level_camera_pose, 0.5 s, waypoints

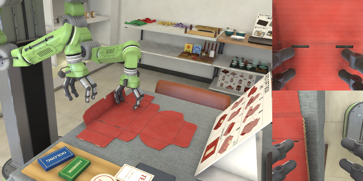R -196 448 870, 16 98 -7, -88 18 45, 70, tips 18 -43 145, 18 43 145, -18 43 145, -18 -43 145. L -2 529 998, 0 100 0, 89 0 -46, 69, tips 19 43 145, 18 -43 145, -18 -43 145, -18 42 145. Base. Camera 551, 3 42 91, 100 -6 0
R451612468516598493412518545070t500500500i500500500m500500500r500500500 L500632499500600500589500454069t500500500i500500500m500500500r500500500 B500500500

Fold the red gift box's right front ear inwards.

R436627464529594485416533543070t500501500 L499636499500600500590500456070m500501500r500502500
